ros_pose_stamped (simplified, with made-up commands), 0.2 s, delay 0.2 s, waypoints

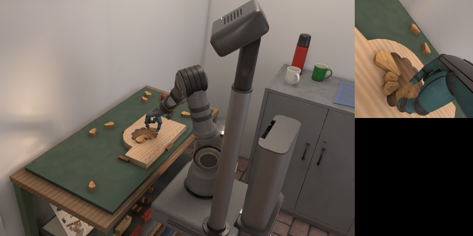R 394 -168 83, 0 0 -100, 99 16 0, 17, tips 13 19 104, 13 59 105, 6 37 53. Base. Camera -278 924 948, 38 -76 -53, -87 -49 7
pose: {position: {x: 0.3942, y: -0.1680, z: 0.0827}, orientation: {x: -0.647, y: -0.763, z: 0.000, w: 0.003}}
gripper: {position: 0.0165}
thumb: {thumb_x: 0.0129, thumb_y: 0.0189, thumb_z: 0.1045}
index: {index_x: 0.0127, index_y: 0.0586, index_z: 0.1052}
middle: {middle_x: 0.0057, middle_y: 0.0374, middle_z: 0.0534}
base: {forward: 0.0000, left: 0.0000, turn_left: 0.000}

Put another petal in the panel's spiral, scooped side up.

pose: {position: {x: 0.3945, y: -0.1675, z: 0.0760}, orientation: {x: -0.649, y: -0.761, z: 0.003, w: 0.005}}
gripper: {position: 0.0006}
thumb: {thumb_x: 0.0132, thumb_y: 0.0266, thumb_z: 0.1028}
index: {index_x: 0.0134, index_y: 0.0519, index_z: 0.1040}
middle: {middle_x: 0.0057, middle_y: 0.0369, middle_z: 0.0537}
base: {forward: 0.0004, left: 0.0000, turn_left: 0.001}
